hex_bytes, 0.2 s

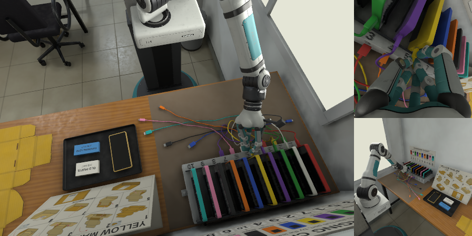R 254 682 166, -2 65 -76, -99 7 9, 3, tips 0 -9 149, 28 -11 143, 6 -4 147, 6 9 149, -2 3 148. Base. Camera 1599, -2 92 39, 100 2 0

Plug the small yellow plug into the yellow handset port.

8077F9802800800800D0B800800800800800800800800800800800800800800800800800800
